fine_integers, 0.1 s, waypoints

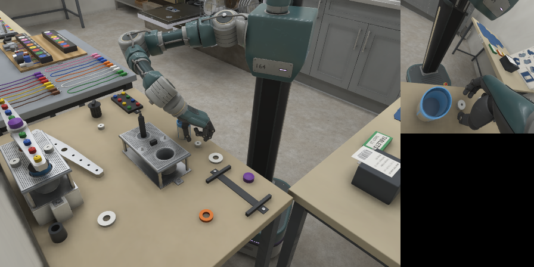R 339 -161 838, -1 0 -100, -56 83 0, 39, tips 15 19 124, 24 73 125, 6 74 126, -10 40 66, -22 39 59. Base. Camera 1062 175 1458, -73 -33 -60, -40 91 -1
33902,-16124,83833,9218,-29978,-55,3939,1494,1944,12446,2415,7341,12520,633,7425,12576,-1009,4000,6596,-2161,3948,5944,0,0,0

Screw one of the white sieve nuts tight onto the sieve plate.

33741,-15758,81833,9109,-29954,-91,4051,1480,1968,12445,2393,7292,12567,636,7434,12586,-1012,4008,6558,-2104,3959,5857,8,-53,-7
